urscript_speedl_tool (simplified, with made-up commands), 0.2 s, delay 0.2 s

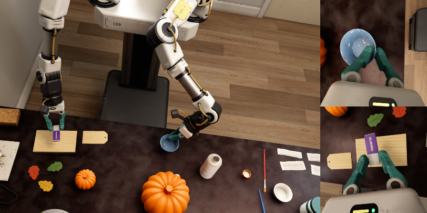R -232 1041 565, 12 80 -59, -98 0 -21, 20. L 199 1058 562, -56 82 -11, 31 33 89, 2. Camera 1126, 12 83 55, 99 -14 0

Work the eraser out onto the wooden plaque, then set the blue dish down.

right: speedl(in_tool([-0.018, 0.006, 0.020, 0.00, 0.00, 0.00]), a=5)
right: rq_move(255)
left: speedl(in_tool([-0.004, 0.004, 0.010, 0.00, 0.00, 0.00]), a=5)
left: rq_move(255)
